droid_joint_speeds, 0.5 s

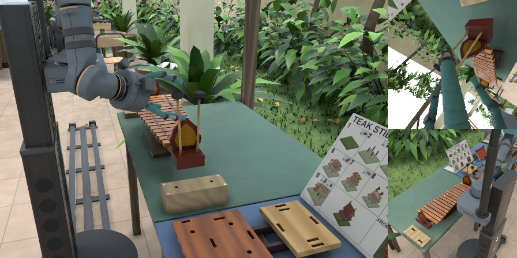R joints 93 -9 49 115 34 89 -97, 318 -356 304, 80 46 -39, -37 -13 -92, 106. Torso joints 856. Base. Camera 84 -1299 614, 28 88 -38, 95 -30 0

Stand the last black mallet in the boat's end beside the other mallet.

[-0.14, -0.06, -0.50, 0.17, 0.04, -0.36, -0.06, 0.14, 0.000, 0.000, 0.000, 0.000]
